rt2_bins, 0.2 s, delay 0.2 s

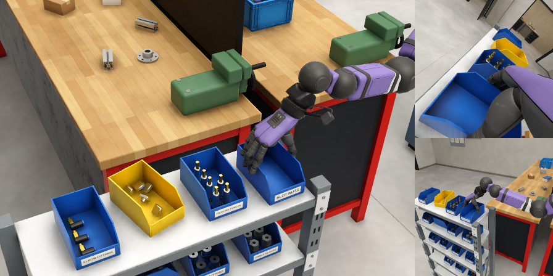R 705 99 1283, -1 4 -100, 100 -1 -1, 93, tips 15 -12 122, 22 106 118, 4 100 123, -12 105 119, -28 103 97. Base. Camera 1373 1003 2246, -37 -69 -62, -89 46 2

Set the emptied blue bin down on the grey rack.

0 128 128 133 128 128 128 0 127 121 125 128 132 125 128 135 123 128 136 123 128 133 124 128 128 128
